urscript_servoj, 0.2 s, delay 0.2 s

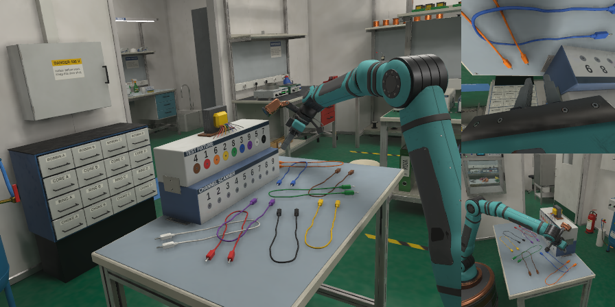R joints 34 20 85 36 65 -79, 824 -369 105, 49 31 -82, -54 84 0, 24. Camera -41 804 481, 68 -68 -26, -72 -69 -9
servoj([0.5912, 0.3418, 1.4810, 0.6299, 1.1278, -1.3819])
rq_move(200)

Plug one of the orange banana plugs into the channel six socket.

servoj([0.5844, 0.4286, 1.4101, 0.6411, 1.1570, -1.4530])
